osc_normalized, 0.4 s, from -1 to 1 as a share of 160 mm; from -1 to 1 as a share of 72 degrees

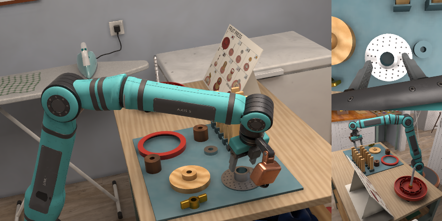R 764 -151 69, -12 36 -93, 95 32 0, 64. Base. Camera 486 -1265 820, 5 90 -43, 99 -11 -11

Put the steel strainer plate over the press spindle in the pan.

[-0.003, -0.002, -0.222, 0.000, 0.000, 0.000, -0.11, 0.000, 0.000, 0.000]
